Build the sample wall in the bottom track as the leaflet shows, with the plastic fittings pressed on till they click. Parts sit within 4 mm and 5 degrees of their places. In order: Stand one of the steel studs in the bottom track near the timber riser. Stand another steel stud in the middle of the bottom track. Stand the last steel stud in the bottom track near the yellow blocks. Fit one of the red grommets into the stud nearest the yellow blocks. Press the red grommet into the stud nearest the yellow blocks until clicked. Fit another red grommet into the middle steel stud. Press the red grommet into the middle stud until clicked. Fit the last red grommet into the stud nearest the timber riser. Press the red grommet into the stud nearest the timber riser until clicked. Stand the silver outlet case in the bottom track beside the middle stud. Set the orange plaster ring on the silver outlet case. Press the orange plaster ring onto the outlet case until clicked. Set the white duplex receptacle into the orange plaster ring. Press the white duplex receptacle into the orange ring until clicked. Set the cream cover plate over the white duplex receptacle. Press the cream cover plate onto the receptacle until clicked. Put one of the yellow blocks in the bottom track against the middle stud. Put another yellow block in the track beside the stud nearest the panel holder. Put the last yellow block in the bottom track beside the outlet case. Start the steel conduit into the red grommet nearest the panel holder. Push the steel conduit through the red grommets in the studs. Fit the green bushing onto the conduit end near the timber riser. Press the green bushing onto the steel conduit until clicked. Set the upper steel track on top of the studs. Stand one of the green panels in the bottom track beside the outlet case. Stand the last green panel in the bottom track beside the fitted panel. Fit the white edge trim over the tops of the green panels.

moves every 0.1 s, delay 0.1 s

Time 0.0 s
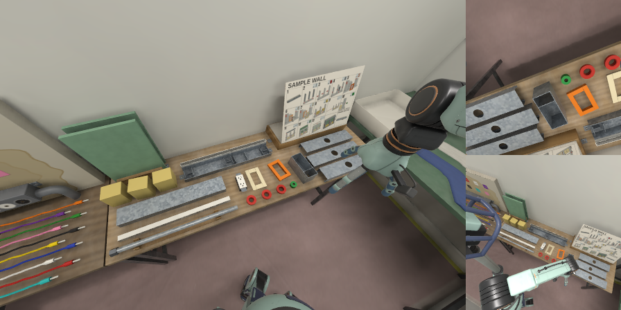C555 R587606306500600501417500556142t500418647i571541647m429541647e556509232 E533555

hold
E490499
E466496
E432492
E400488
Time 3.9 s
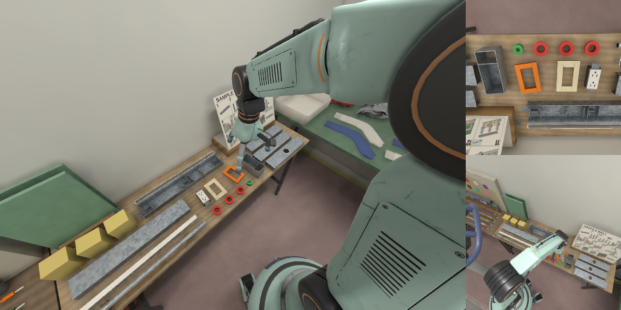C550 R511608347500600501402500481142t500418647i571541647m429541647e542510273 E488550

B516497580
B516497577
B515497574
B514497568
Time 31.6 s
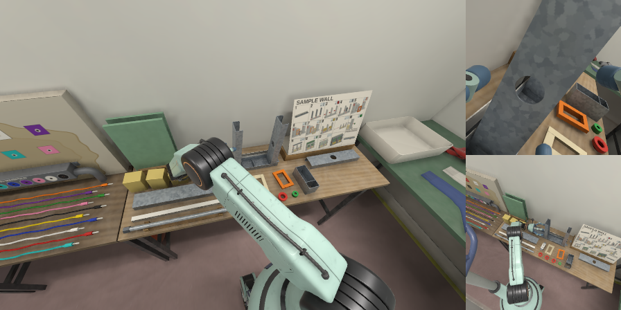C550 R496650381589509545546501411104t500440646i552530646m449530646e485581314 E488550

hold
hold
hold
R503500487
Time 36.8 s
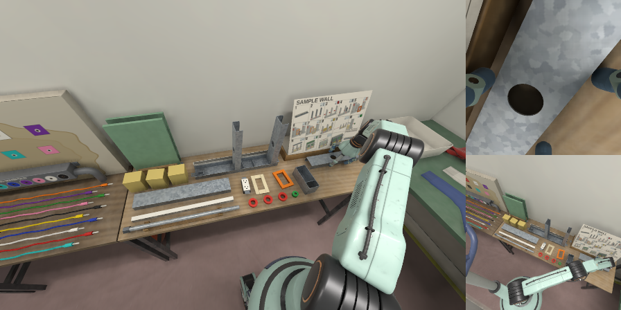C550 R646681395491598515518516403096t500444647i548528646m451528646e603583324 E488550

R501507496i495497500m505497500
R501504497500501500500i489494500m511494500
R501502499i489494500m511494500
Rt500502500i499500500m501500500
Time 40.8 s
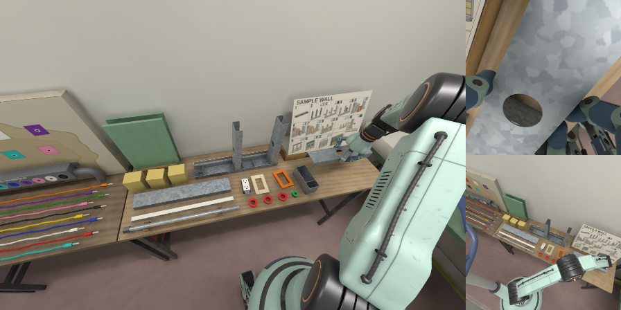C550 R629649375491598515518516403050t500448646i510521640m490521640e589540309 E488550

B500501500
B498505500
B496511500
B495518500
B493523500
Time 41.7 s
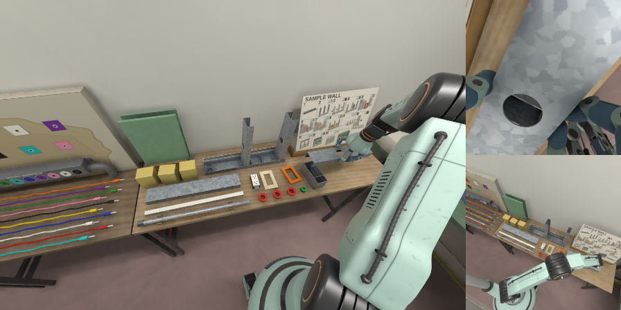C550 R629649375491598515518516403050t500448646i510521640m490521640e590540310 E488550

B489535500
B489535500
B489534500
B490532500
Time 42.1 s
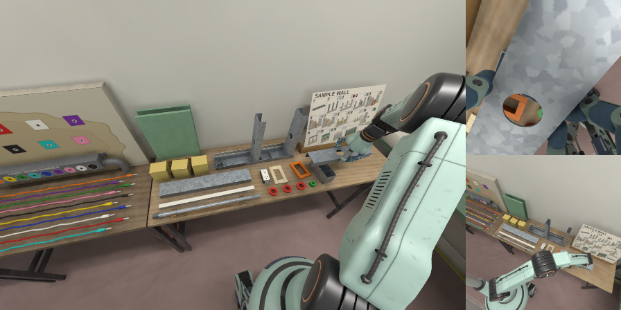C550 R629649375491598515518516403050t500448646i510521640m490521640e591540310 E488550

B491529501
B493523501
B495519500
B496513500
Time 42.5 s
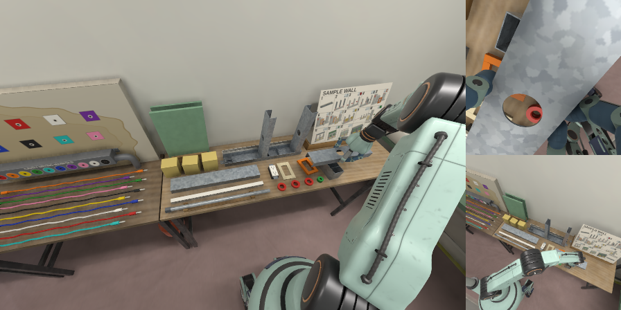C550 R630649375491598515518516403050t500448646i510521640m490521640e589540309 E488550

B497508500
hold
hold
hold
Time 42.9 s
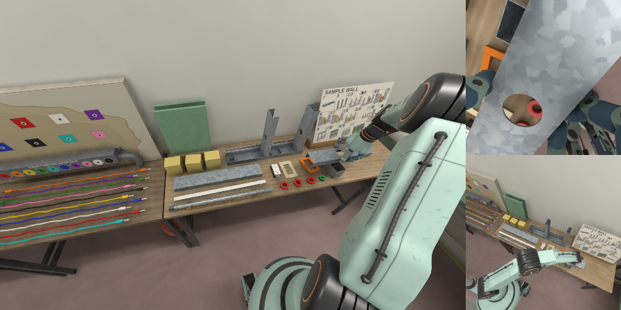C550 R630649375491598515518516403050t500448646i510521640m490521640e589540309 E488550

R500499500
hold
hold
hold
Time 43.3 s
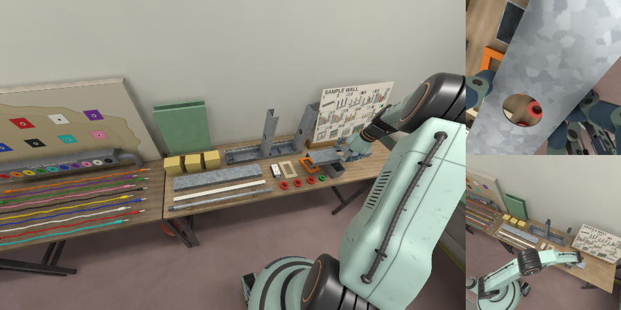C550 R629649375491598515518516403050t500448646i510521640m490521640e589540309 E488550

R491498501503499499500
R480497502507498497500
R466495503512497494500
R456492504516496491500
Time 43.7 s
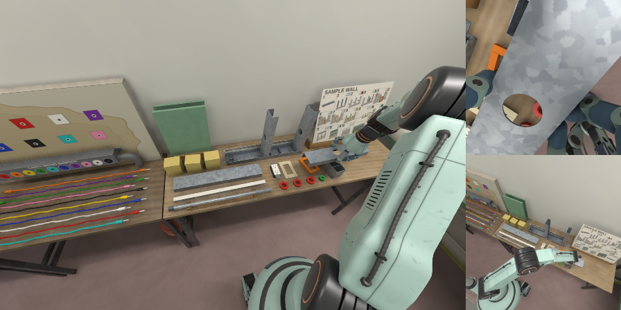C550 R624649376494597521520522405050t500448646i510521640m490521640e586537308 E488550

R455490502516496486500
R459489499514496484500
R459489498513496482500
R457487494511495477500
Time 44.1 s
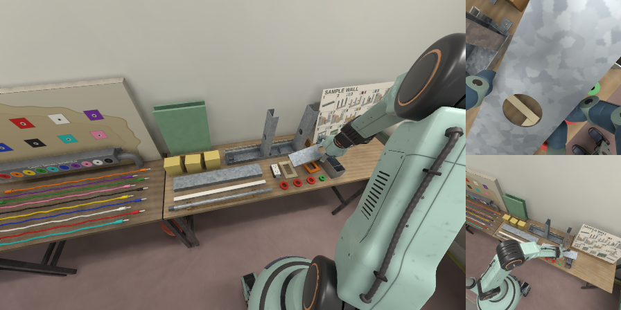C550 R606645378512590543532537413050t500448646i510521640m490521640e572525301 E488550

R451483490509493471500
R447480491506492467500
R447479492503492466500
R446477496502492467500
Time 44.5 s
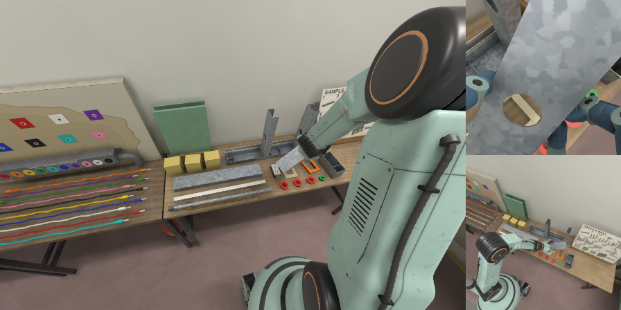C550 R585638375543572555556527421050t500448646i510521640m490521640e554519296 E488550

R445476501502492468500
R444476506502494471500i491474489m510474488
R443476509503497473500
R443478510504500475500
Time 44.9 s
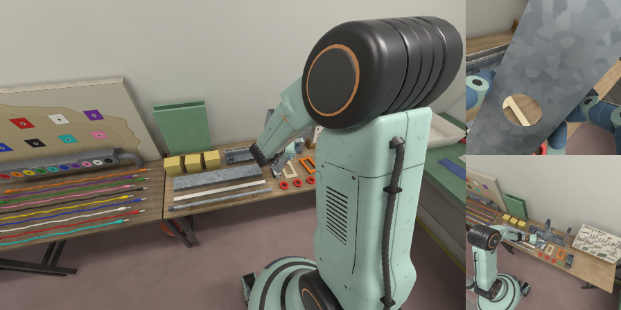C550 R558625376567541562569496428050t500448646i510521640m490521640e531523299 E488550

R442481510504503476500
R441485511505506479500
R439489512506509482500
R440498514506511486500
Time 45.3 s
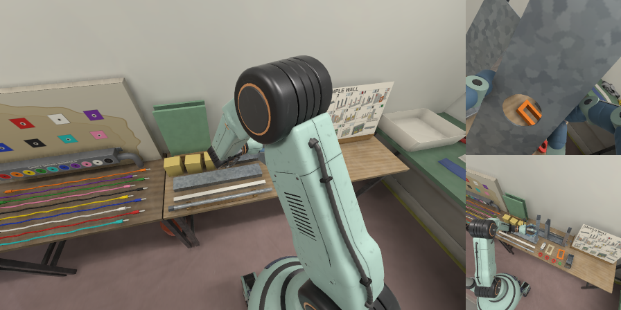C550 R533618381581515556558480421050t500448646i510521640m490521640e511537307 E488550

R440507517506513490500
R445516520508513496500
R451523523510512501500
R459528525511510505500
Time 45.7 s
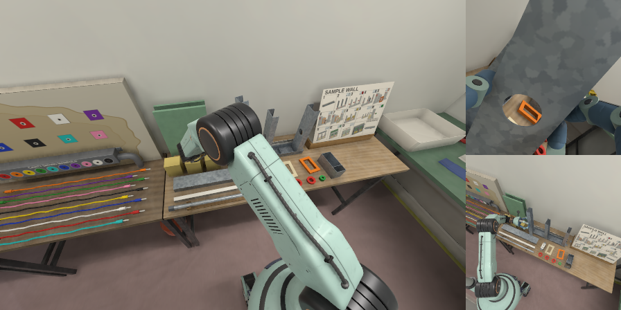C550 R509624388592503539539484409050t500448646i510521640m490521640e494564316 E488550

R467528525511507507500
R478523520510505507500
R487516514508503506500
R495507508505500504500
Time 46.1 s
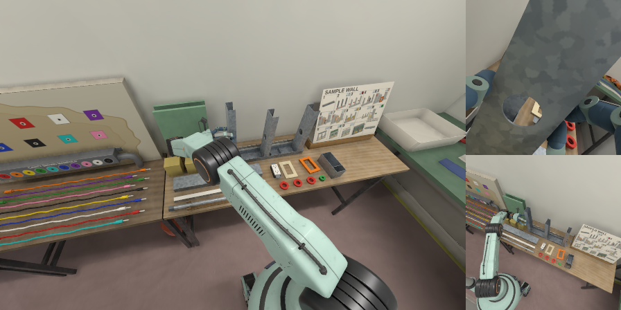C550 R498635396595508531531499405050t500448646i510521640m490521640e489589319 E488550

R499501504
Ri492474490
hold
hold
hold
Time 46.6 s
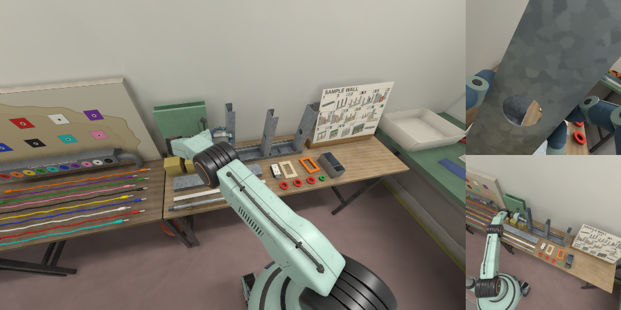C550 R497636397594509532532501405050t500448646i510521640m490521640e489590319 E488550

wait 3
R500502500
R500505500500500500500
R500509500
R500512500
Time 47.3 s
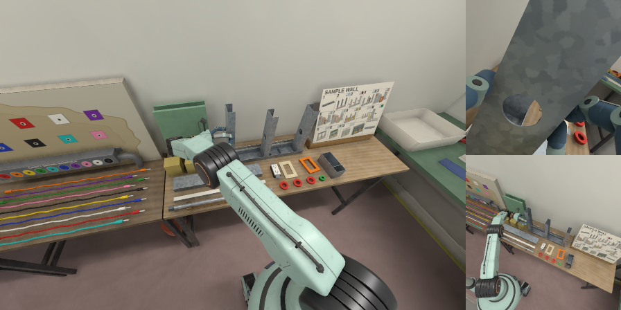C550 R497637397594509532532501405050t500448646i510521640m490521640e489591320 E488550

R500514500
R500515500
R500515500
R500515500
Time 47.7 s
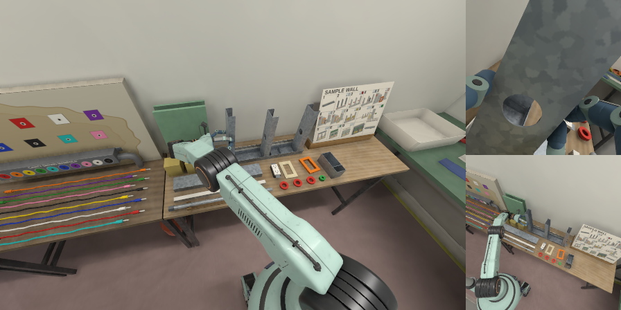C550 R497644397594509532532501405050t500448646i510521640m490521640e489598320 E488550

R499514500
R498511499
R499508499
R500505500
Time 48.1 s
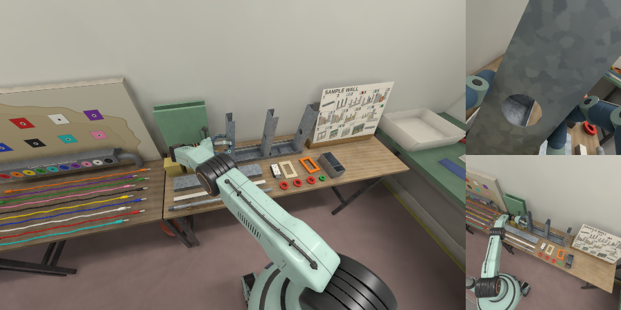C550 R497649397594508532532501405050t500448646i510521640m490521640e488603320 E488550

R500503500i493474490
hold
hold
R500501500t500522497i493489495m506486495
Rt500501500i499500500m500500501
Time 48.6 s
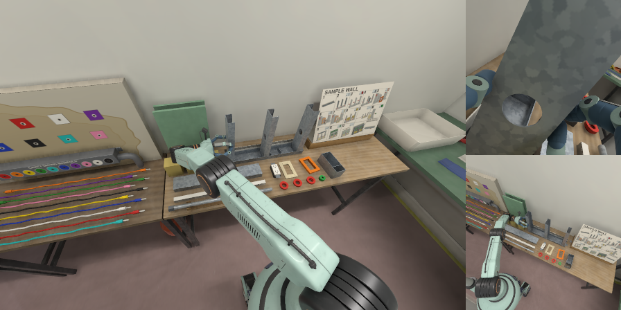C550 R497651397594508532532502405052t500446646i510522641m490522641e488605320 E488550

Rt500498500i502501500m498501500
Rt500496500i504502500m496502500
Rt500491500i518507503m482507503
Rt500480499i541513504m459513504
Rt500487500i535510505m464510505
Rt500497500i524503502m476503502
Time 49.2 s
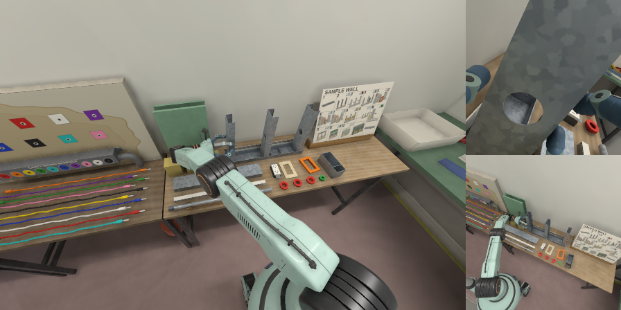C550 R497651397594509532532502405078t500436646i527528644m473528644e488604320 E488550

Rt500507501m491499501
Rt500510500i503497500m496498500
R497500499500499500500t500508500m498499500
R491499496500496500500i501499500m499499500
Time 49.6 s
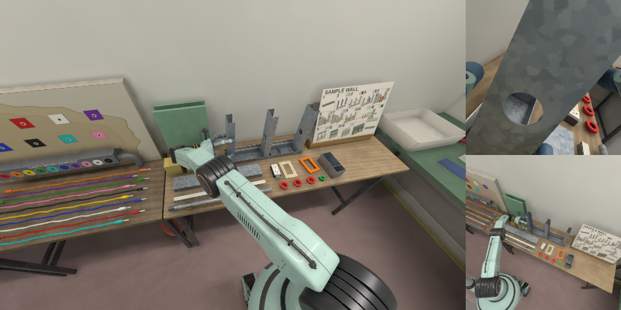C550 R497651397594509532532502405106t500435647i551531646m449531647e488604320 E488550

R485499493500493500500
R480498490500490500500
R480498491500490500500
R485498493500493500500
